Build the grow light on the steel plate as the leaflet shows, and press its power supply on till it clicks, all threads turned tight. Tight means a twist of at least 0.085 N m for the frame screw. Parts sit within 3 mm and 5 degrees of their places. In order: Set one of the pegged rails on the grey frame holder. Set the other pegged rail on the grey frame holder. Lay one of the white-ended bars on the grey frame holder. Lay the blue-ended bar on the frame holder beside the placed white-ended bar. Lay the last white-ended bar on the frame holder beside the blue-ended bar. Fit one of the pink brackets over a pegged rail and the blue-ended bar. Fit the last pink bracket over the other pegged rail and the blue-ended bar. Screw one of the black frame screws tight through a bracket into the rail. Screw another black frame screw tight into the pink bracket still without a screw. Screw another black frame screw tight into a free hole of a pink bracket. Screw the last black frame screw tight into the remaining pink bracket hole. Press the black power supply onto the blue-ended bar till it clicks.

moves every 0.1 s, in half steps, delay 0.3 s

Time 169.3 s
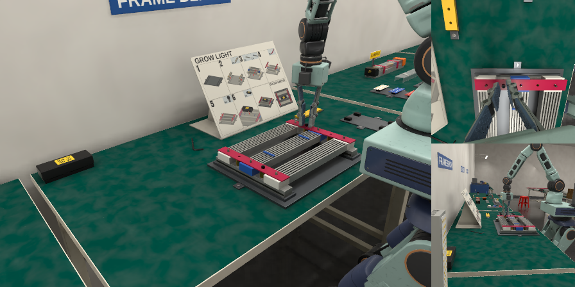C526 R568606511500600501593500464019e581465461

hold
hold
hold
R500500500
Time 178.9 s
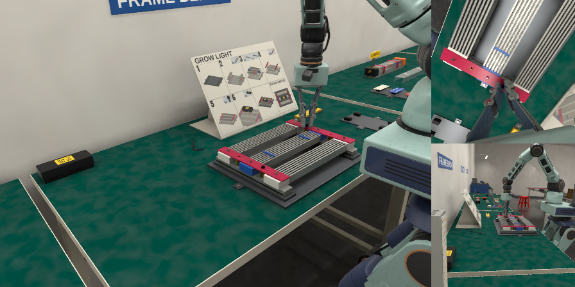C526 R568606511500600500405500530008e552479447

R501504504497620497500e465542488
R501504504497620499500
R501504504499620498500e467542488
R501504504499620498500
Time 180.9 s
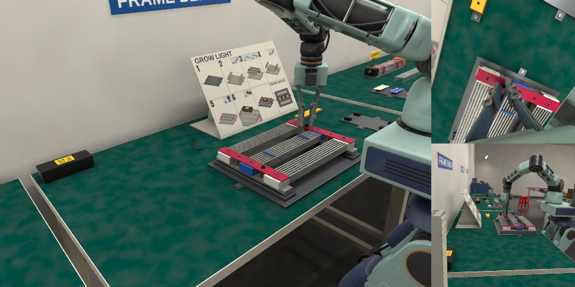C526 R568606511500600501598500483018e532504437

R502498499500406500500e513474506
R502498499501384502500
R500498500501380502500e520466508
R500500500501380502500
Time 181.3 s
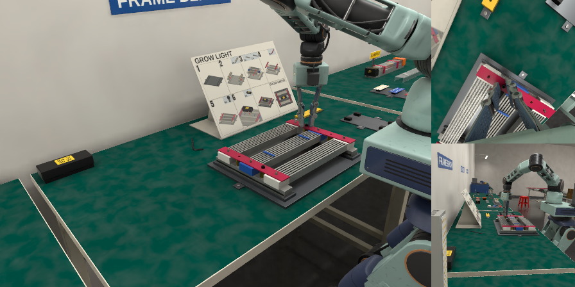C526 R568606511500600500596500530019e534501438

R500500500501380502500e522466510
R500500500501382502500
R499500498503382501500e526464508
R500498500503380501500
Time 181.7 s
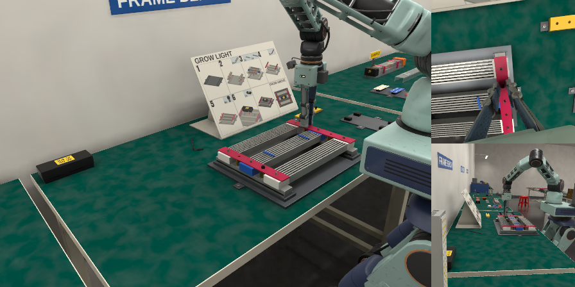C526 R568606511500600500546501589019e538494441

R500498500501382502500e530466514
R500500500501380502500
R499500498501380502500
R499500498501382502500e535468516
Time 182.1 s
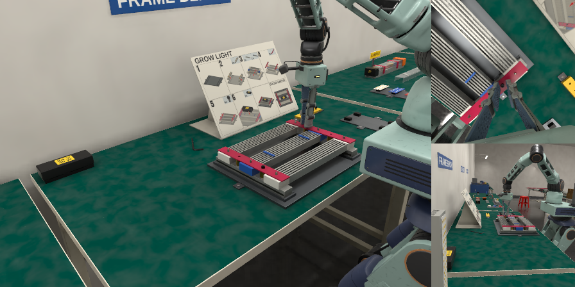C526 R568605511500600500460500592019e545486443

R500500500501382502500
R500500500501382502500
R500498500501382502500e539472517
R500498500501382502500
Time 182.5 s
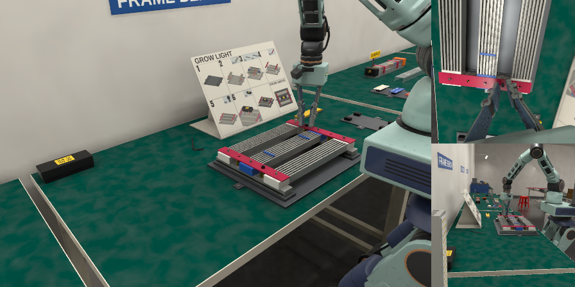C526 R568606511500600500401500514019e553478447

R500500500501380502500
R500500500501382502500e538478515
R500498500501382502500
R500498500501382502500
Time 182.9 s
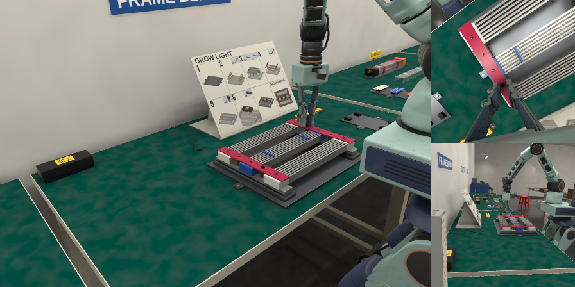C526 R568606511500600500420500440019e562472451

R503500501503382501500
R500500500503382501500e535486516
R499500498501382502500
R500500500500382500500
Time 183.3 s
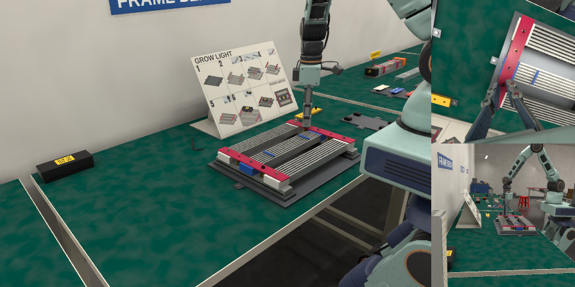C526 R568606511500600501508500400019e571468455

R502500499500382500500
R500502500501382502500e533494517
R500508500499390503500
R500506500501432502500
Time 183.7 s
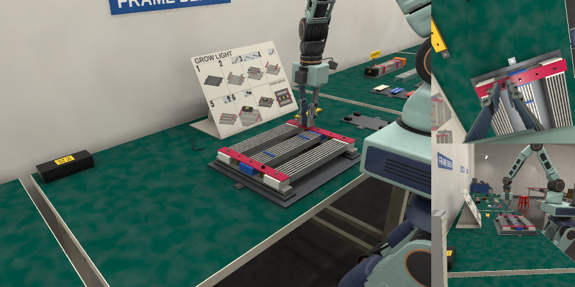C526 R568606511500600501583500444019e579465459

R500502500500476500482
hold
hold
hold
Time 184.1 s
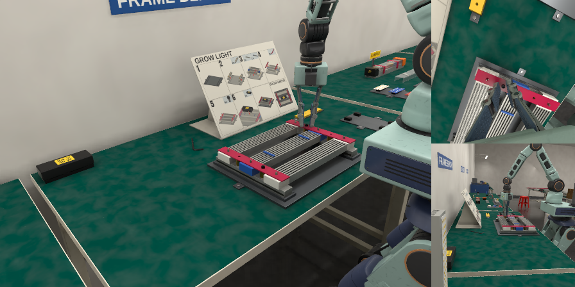C526 R568606511500600501599500483016e583465462

hold
hold
R500500500500508500500
R500502500500550500500
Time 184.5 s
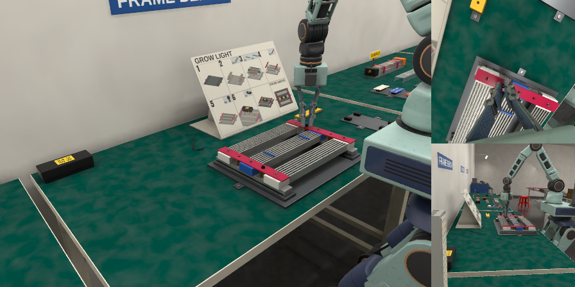C526 R568606511500600500599500483008e583465462

R500502500500594500500e470506486
R500502500499614498500
R498502501499618498500
R498502501499620498500e458512482
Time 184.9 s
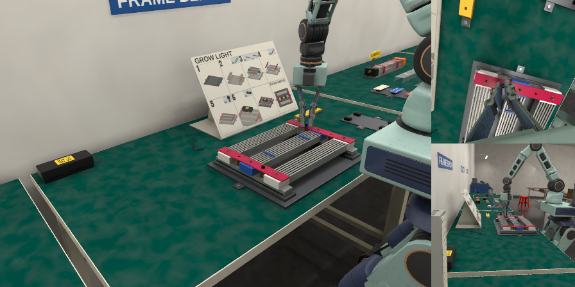C526 R568606511499600500586501449008e580466460

R498502501499620498500
R498502501499620498500
R498502501499618498500e457520483
R499502503497620499500
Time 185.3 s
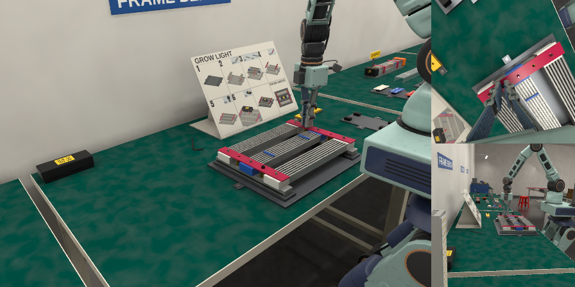C526 R569606511500600501514501401008e572468456

R499502503497620499500
R499502503499618498500e452528482
R499502503499620496500
R499502503497620497500
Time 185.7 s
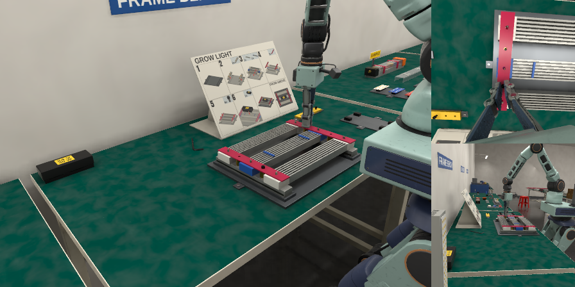C526 R569606511500600500431500427008e564471452

R499502504497620499500e457534484
R499504504499620498500
R499504504499620498500e457538483
R499504504499620498500
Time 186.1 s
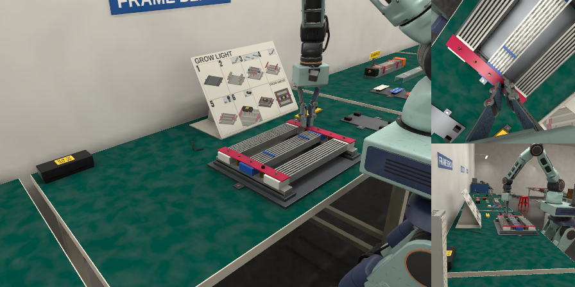C526 R568606511500600500400500508008e554477448

R499504504499620498500
R501504504499618498500e462540487
R501504504499618498500
R501504504499620496500
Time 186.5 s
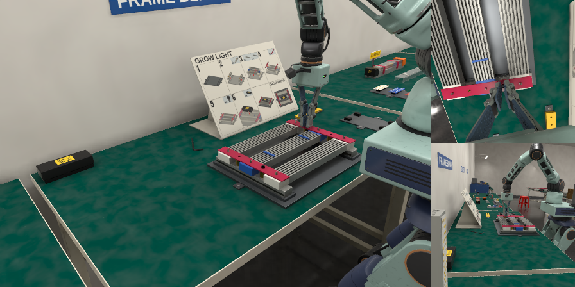C526 R568606511499600499445500584008e546484444

R501504504499618496500e469542489
R501504504499618498500
R501504504499620498500e474540490
R501504504499620498500
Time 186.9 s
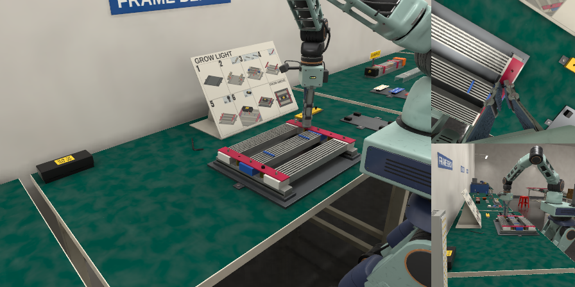C526 R568606511499600500530501595008e539493441

R501504502499618496500e478540490
R501504502499620498500
R501504502499610498500e484534495
R501504502497570499500
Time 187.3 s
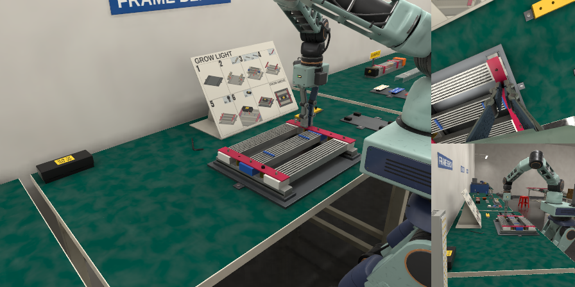C526 R568606511500600500593500535008e534500439

R501504502500526500500
hold
R499504503500500500500
hold
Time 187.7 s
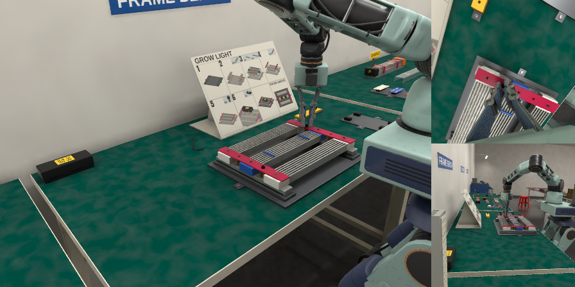C526 R568606511500600501599500483008e532504437

hold
R499504503500500500510
hold
hold
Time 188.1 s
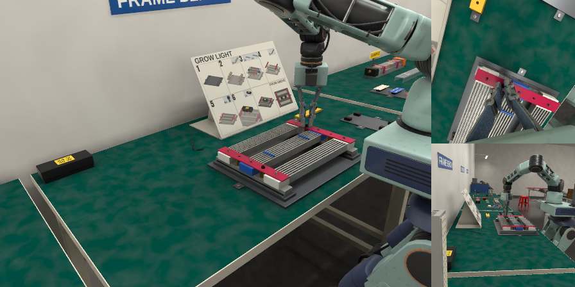C526 R568606511500600500598500483008e532504437

R503506501
R503506501500490500500
R503502501500452500500
R502498499501412502500e513476506
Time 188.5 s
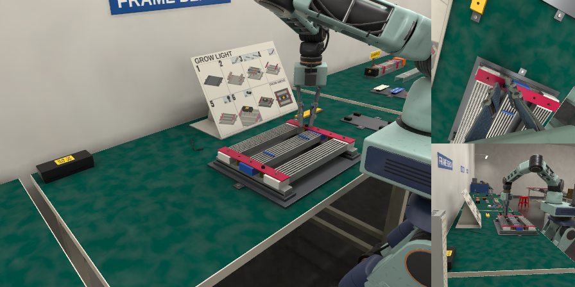C526 R568606511500600501599500483018e532504437

R502496499501392502500
R502498499501388502500
R500500500501390502500e518470509
R500500500501390502500
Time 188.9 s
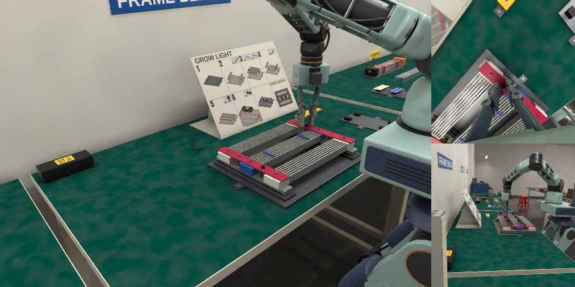C526 R568605511499600500593500537018e535500439

R499500498500388500500
R500498500503388501500e523468507
R500500500503390501500
R499500498501390502500
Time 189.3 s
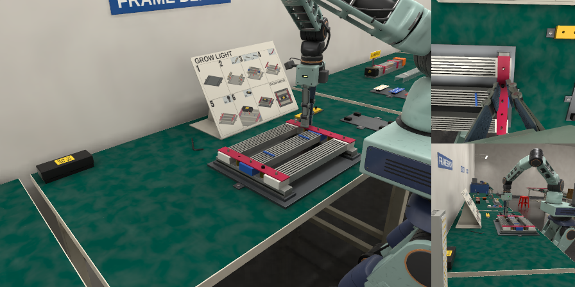C526 R568605511500600499535501594018e539492441

R500500500501388502500e530466514
R500498500501390502500
R500500500501390502500
R500500500501390502500e532470515
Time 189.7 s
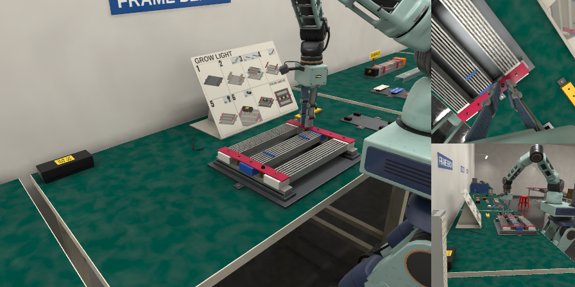C526 R568606511500600500444500583018e545485443

R500500500501390502500
R500498500501388502500
R500498500503390501500e536472514
R500500500503390501500
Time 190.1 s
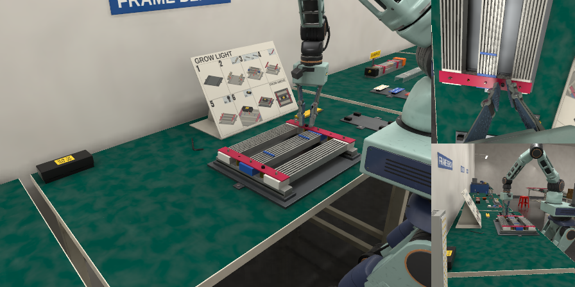C526 R568606511500600499403500525018e553478447

R499506498500388500500
R500508500500398500500
R500506500501436502500e516494512
R498506501501478502482
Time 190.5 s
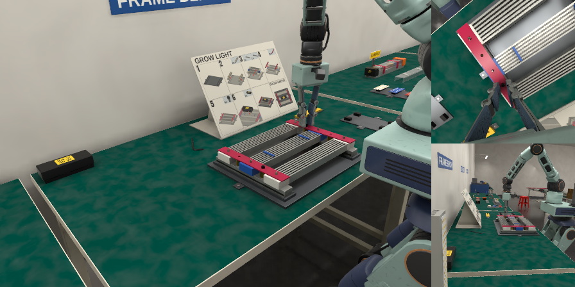C526 R568606511501600500417500444018e561472451

hold
hold
R497504499
hold
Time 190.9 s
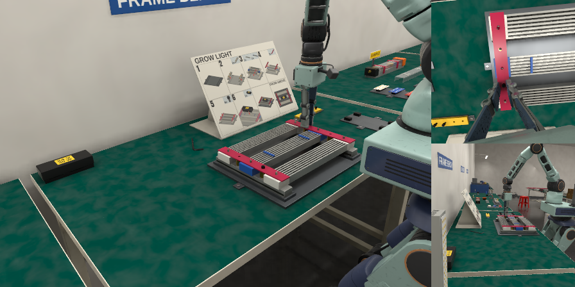C526 R569606511500600501437501423014e563471452

hold
R501504502500508500500
R501504502499542498500
R501504502499580498500
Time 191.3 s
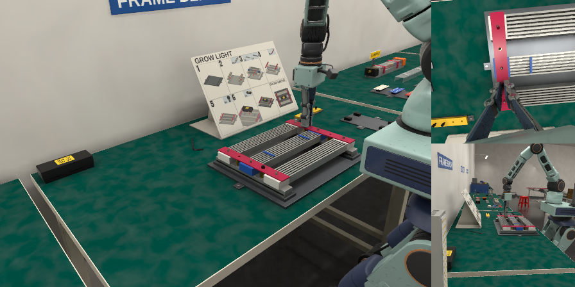C526 R568606511500600500436500423008e563471452

R500504500499596498500
R501504502499600498500e462526485
R501504502499602498500
R500506500499600498500
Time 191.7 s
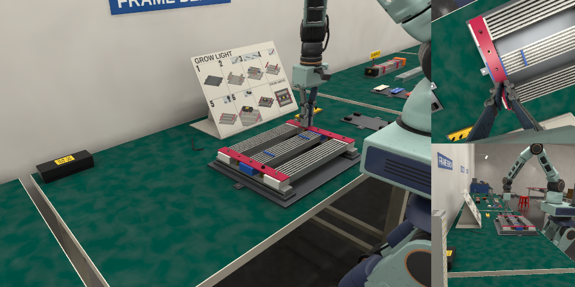C526 R568606511500600500408500460008e559474450

R498506501499600498500e462532485
R498506501499602498500
R499506503499600498500e462536485
R499506503499594498500
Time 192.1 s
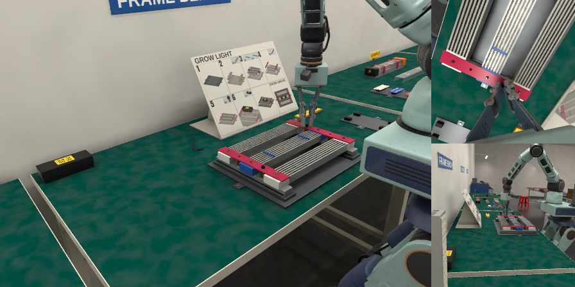C526 R568606511500600500408500540008e552479447

R499506503499562498500
hold
hold
hold
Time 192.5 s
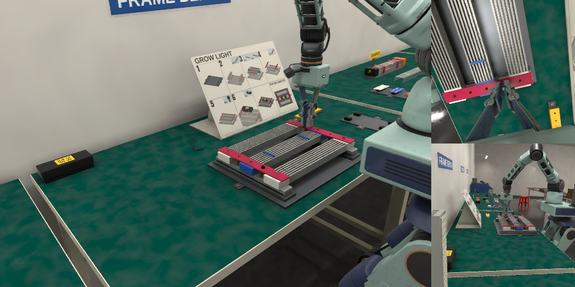C526 R569606511500600499440501580008e546484445

R499506503500548500500
R499506503500594500500e471532488
R499506503499610498500
R499506503499612498500
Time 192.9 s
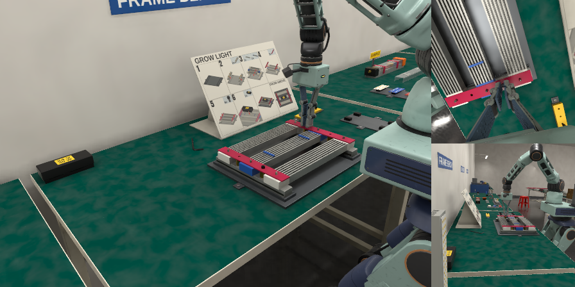C526 R569606511500600499452501588008e545485444

R499506503499614498500e468540487
R497508503501606497500
R497508503501566497500
R499508504500526500500
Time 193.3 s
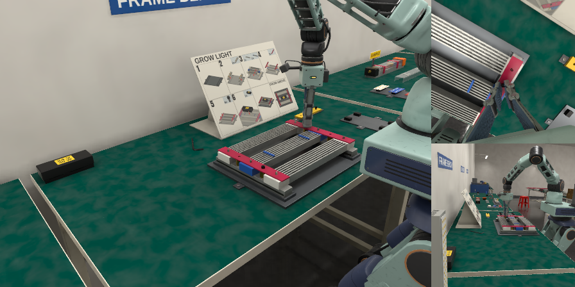C526 R569606511499600499531501595009e540492441

hold
hold
R499508503502502499510
hold
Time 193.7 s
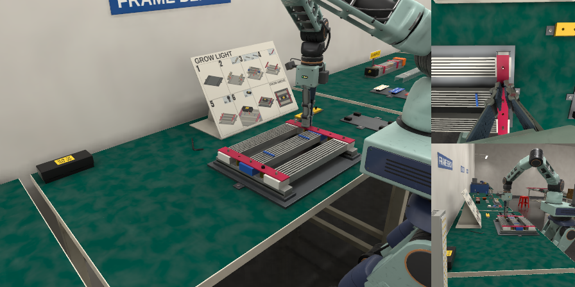C526 R568606511499600499557501582008e538495441

hold
hold
R499504503
R500484506500498500500
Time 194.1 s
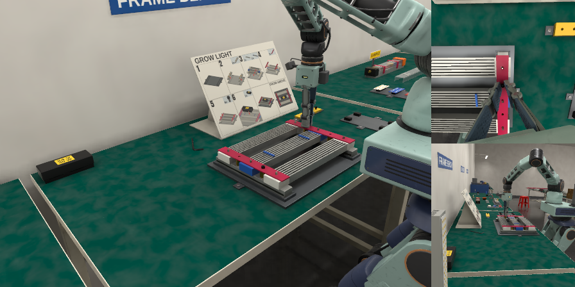C526 R569606511499600500557500582016e538495440

R503462516500490500500
R513454546500462500503
R527462582501434502500e530488566
R535480602501418502500
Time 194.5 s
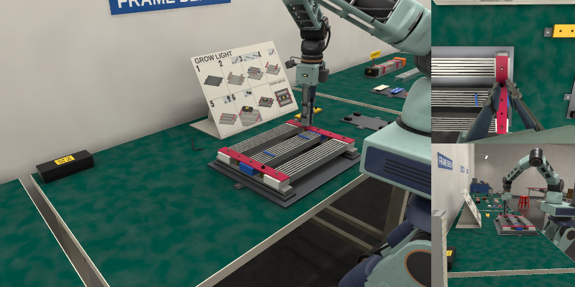C526 R569602513500600500554500584018e539493440

R536494606503412501500
R534500605503412501500
R535500607503412501500e549518591
R536500606503412501500e551522586
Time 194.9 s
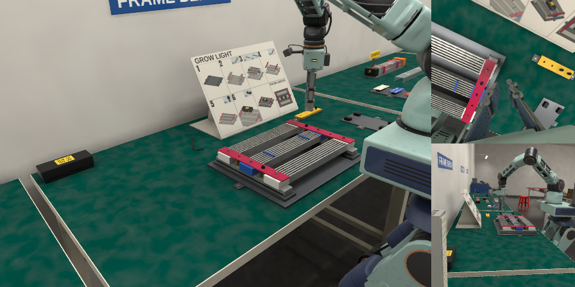C526 R575597533500600499499501600021e547491458

R536502606503410503500e559524584
R536506606503412503500e564532582
R535518600503416503500e563542578
R526542580503432501500
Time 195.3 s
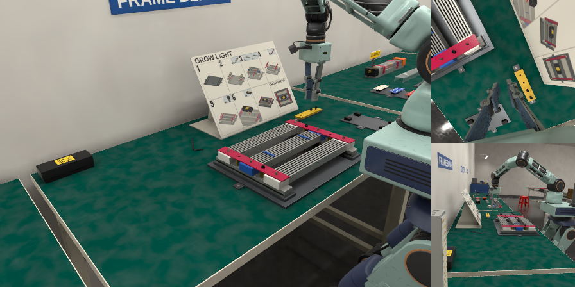C526 R583597556500600499437501578021e559496478

R518562557503452501500
R508558531503474501500
R504542511504490501500
R498520501
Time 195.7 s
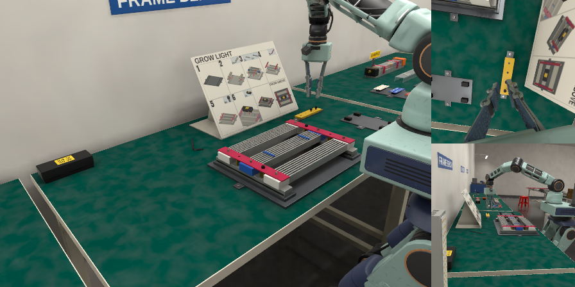C526 R589607574500600498406501535021e570507493

hold
hold
hold
R495512497
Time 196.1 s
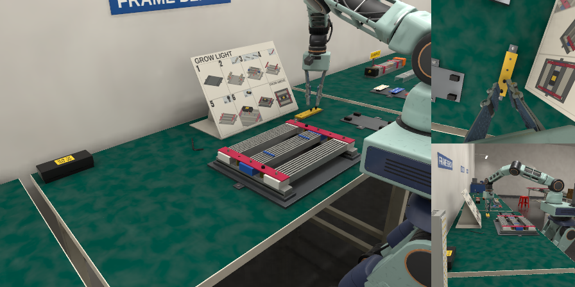C526 R589611575500600500405500533021e571510495

R492522496498502501500
R493524498
R496518501
R498514501
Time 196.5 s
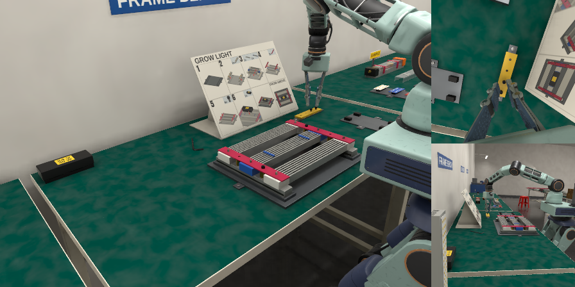C526 R588613574500600500406500533021e570511495

R500512500
R502508499
hold
hold
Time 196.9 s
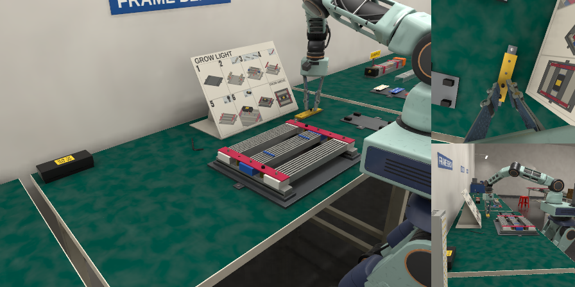C526 R588616575500600499406500533021e571513496

R500500500500500500479
hold
hold
hold
hold
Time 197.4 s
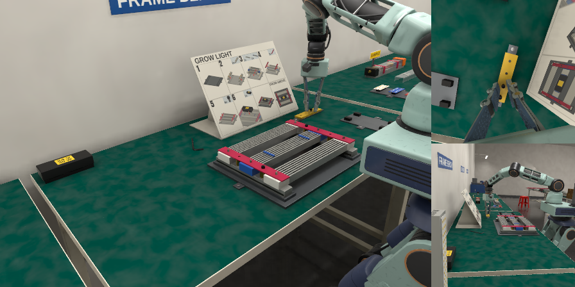C526 R588617575500600500406500533019e571513496

hold
hold
hold
R500492500
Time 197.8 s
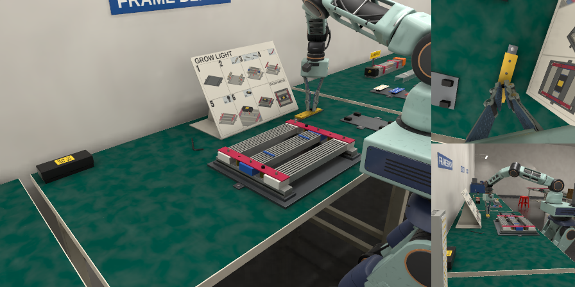C526 R588617575500600500406500533009e571513496

R500480500
R499456498500498500500
R496430495500494500500e494464481
R485414480500478500500
R470416459500456500500
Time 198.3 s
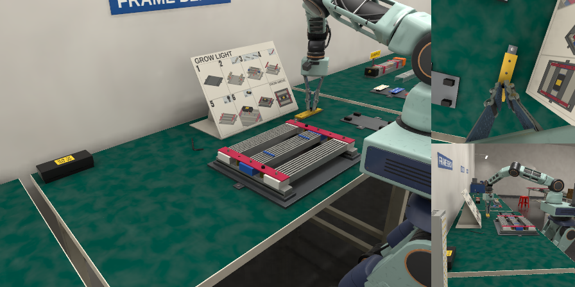C526 R588612574500600500406500533008e571510495

R454442435500430500500
R442472418500412500500
R437492411500404500500e478438432
R437498409498400501500e482444432
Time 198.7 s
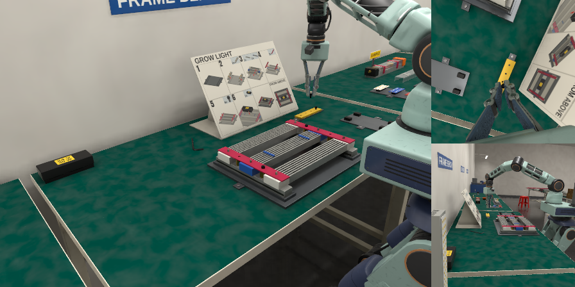C526 R582595566500600501400500501008e567495485

R437500409498400501500
R437500409500402500500
R437500409500402500500
R437498411500402500500
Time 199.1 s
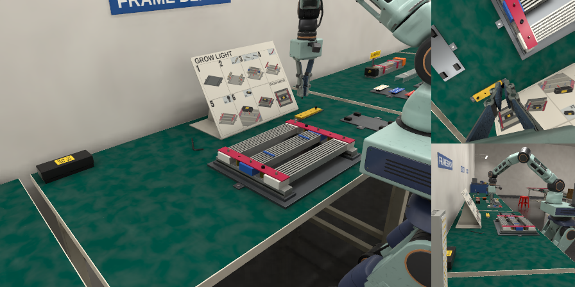C526 R569594546500600500425500433008e564482469

R437500409498400501500e513462450
R439500408498400501500e512466452
R439500408498402501500e514470458
R437498409498400501500e517472461
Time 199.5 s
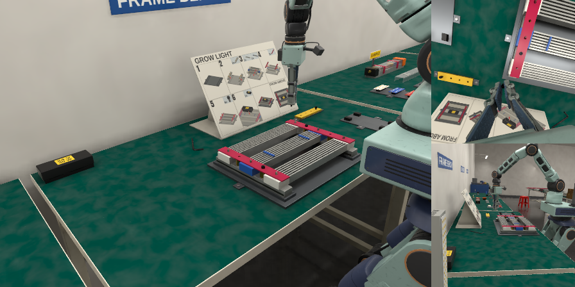C526 R557594529500600501482501402008e567471457

R437498411498402501500e515478463
R437500411499402503500e512482467
R439500410499400503500
R439500410498402501500
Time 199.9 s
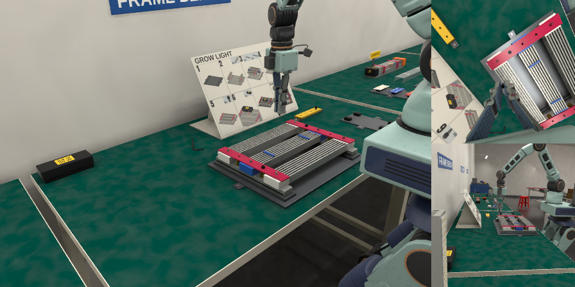C526 R543594509501600500554500416008e570465448

R437500409498402501500
R437500411499402503500
R440500412499402503500
R440504412498404501500e488502483
